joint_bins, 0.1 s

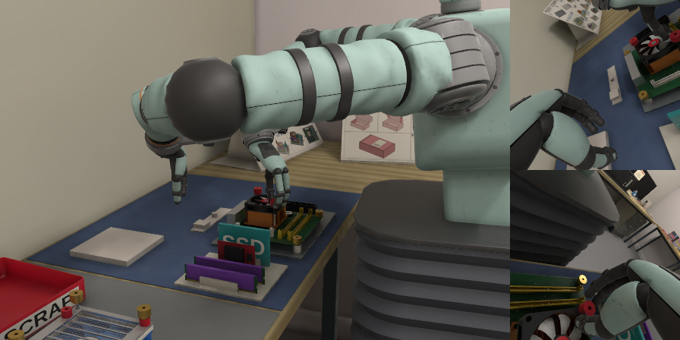R joints 84 46 -89 107 134 -60 -52, 347 -28 91, -1 0 -100, -64 77 1, 22, tips 12 22 104, 20 57 105, 5 57 106. L joints 76 58 -74 101 107 -52 -2, 496 100 130, 0 0 -100, -35 94 0, 28, tips 13 -19 105, 20 -60 106, 6 -59 105. Torso joints 257. Base. Camera 82 979 449, 28 -92 -27, -96 -29 0

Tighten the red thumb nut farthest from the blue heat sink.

128 128 128 128 128 128 128 41 128 130 128 128 126 128 128 126 128 128 128 128 128 128 128 128 89 128 128 128 128 128 128 128 128 128 128 128 128 128
